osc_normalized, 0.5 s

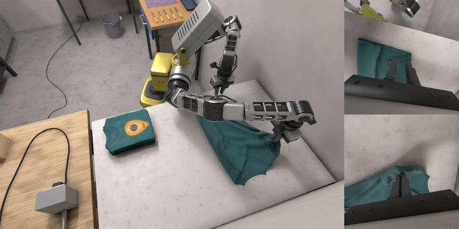R 522 -376 112, 0 0 -100, 50 -87 0, 3. L 272 -117 77, 0 -1 -100, 88 47 -1, 22. Base. Camera 165 -817 856, -13 55 -83, 98 18 -3

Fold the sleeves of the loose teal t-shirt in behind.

[-0.104, -0.050, -0.106, 0.000, 0.000, 0.000, 0.94, 0.000, 0.000, 0.000, 0.000, 0.000, 0.000, 0.60, 0.000, 0.000, 0.000]
